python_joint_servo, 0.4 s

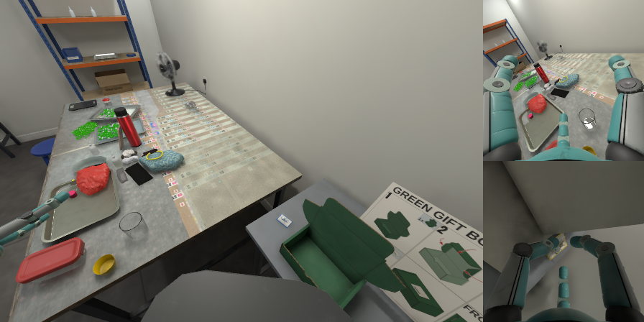R joints 164 124 -142 49 129 -96 -21, 292 -681 45, 61 36 -71, 79 -32 52, 46, tips 0 -17 147, 18 10 147, -48 28 147. L joints -27 25 78 142 -112 71 -116, 290 482 371, 100 -1 -7, 0 -99 15, 142, tips 0 82 147, 71 -41 147, -71 -41 147. Torso joints 417. Base. Head 6 41. Camera 105 7 680, 75 8 -66, 10 -99 0
right.servo_j([2.859, 2.168, -2.476, 0.853, 2.243, -1.680, -0.370])
right.gripper.move(0.046)
right.move_thumb(0.000, -0.017, 0.147)
right.move_index(0.018, 0.010, 0.147)
right.move_middle(-0.048, 0.028, 0.147)
left.servo_j([-0.480, 0.428, 1.365, 2.474, -1.954, 1.236, -2.030])
left.gripper.move(0.142)
left.move_thumb(0.000, 0.082, 0.147)
left.move_index(0.071, -0.041, 0.147)
left.move_middle(-0.071, -0.041, 0.147)
torso.move(0.417)
base.move(0.000, 0.000, 0.000)
head.move(0.100, 0.720)

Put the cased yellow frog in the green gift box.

right.servo_j([2.897, 2.179, -2.499, 0.814, 2.225, -1.675, -0.402])
right.gripper.move(0.047)
right.move_index(0.018, 0.011, 0.146)
right.move_middle(-0.049, 0.028, 0.147)
